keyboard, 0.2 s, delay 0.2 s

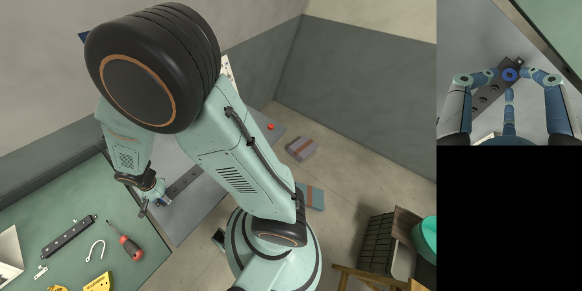R -235 633 190, 0 100 0, -83 0 56, 42, tips 0 -29 147, 25 14 147, -25 15 147. Base. Camera 672, 0 82 58, 100 0 0

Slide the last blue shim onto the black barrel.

> f2
